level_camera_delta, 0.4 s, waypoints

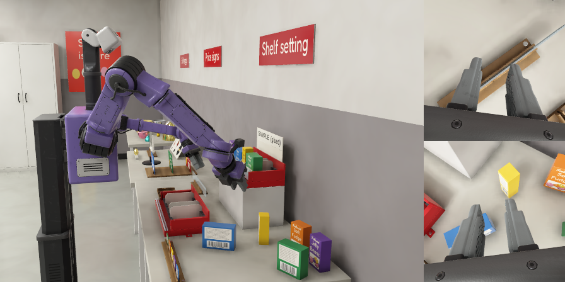R 91 381 1268, 37 71 60, 85 0 -52, 28. L -66 504 2045, 48 83 -29, -53 0 -85, 32. Base. Camera 628, 0 18 98, 100 0 0

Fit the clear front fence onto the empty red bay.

R500500500 L495522507500554500500 B500500500
